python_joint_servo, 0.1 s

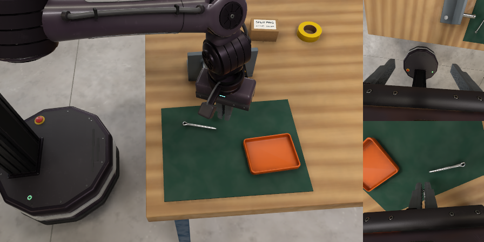R joints 95 24 -119 43 -70 22 51, 658 -298 63, 6 2 -100, -88 47 -5, 5. L joints 154 -7 -145 84 -26 69 -170, 511 -1 340, 0 0 -100, 0 -100 0, 110. Torso joints 744. Camera 540 -680 686, 3 52 -86, 99 -12 -4
right.servo_j([1.658, 0.415, -2.082, 0.755, -1.215, 0.390, 0.892])
right.gripper.move(0.005)
left.servo_j([2.686, -0.122, -2.539, 1.465, -0.455, 1.196, -2.975])
left.gripper.move(0.110)
torso.move(0.744)

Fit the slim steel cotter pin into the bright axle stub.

right.servo_j([1.676, 0.431, -2.078, 0.788, -1.216, 0.383, 0.877])
right.gripper.move(0.000)
left.servo_j([2.687, -0.122, -2.542, 1.462, -0.455, 1.199, -2.977])
